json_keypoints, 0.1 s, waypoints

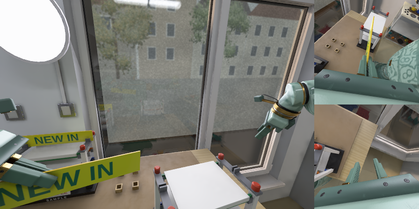R 512 -541 357, 42 0 -91, 54 -81 25, 40. L 367 163 406, 18 -69 -70, -96 -27 2, 3. Base. Head -10 15. Camera 146 -17 609, 95 -17 -26, -18 -98 0
{"right": {"points": [461.2, -541.0, 466.3, 495.7, -517.2, 349.9, 527.9, -565.5, 365.0]}, "left": {"points": [345.7, 246.2, 489.5, 355.8, 160.1, 405.7, 378.3, 166.4, 405.3]}, "base": [0.0, 0.0, 0.000], "head": [-0.180, 0.262]}

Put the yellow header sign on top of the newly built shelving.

{"right": {"points": [461.9, -542.1, 466.6, 495.4, -517.3, 350.2, 528.3, -565.3, 364.9]}, "left": {"points": [348.1, 198.5, 484.5, 348.7, 107.5, 405.7, 368.5, 110.0, 405.5]}, "base": [-0.3, 1.0, 0.000], "head": [-0.183, 0.262]}
